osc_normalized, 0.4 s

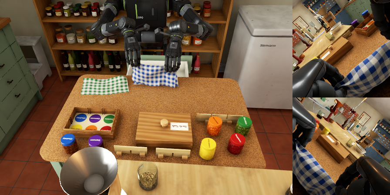R 707 19 972, 34 12 -93, 88 30 36, 0, tips 15 44 122, 19 57 126, 4 56 125, -13 51 122, -28 52 109. L 712 179 948, 26 -4 -96, -95 14 -27, 0, tips 16 -46 122, 22 -58 125, 4 -56 125, -13 -52 122, -28 -53 109. Base. Camera 1664 186 1590, -75 -10 -66, -11 99 -3

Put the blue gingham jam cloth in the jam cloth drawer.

[-0.125, 0.022, 0.079, -0.016, 0.055, 0.001, 1.00, 0.000, 0.000, 0.000, 0.000, 0.000, 0.000, 0.000, 0.000, 0.000, 0.000, 0.000, 0.000, 0.000, 0.000, 0.000, -0.137, 0.022, 0.106, 0.010, 0.009, -0.034, 1.00, 0.000, 0.000, 0.000, 0.000, 0.000, 0.000, 0.000, 0.000, 0.000, 0.000, 0.000, 0.000, 0.000, 0.000, 0.000, 0.000, 0.000, 0.000]
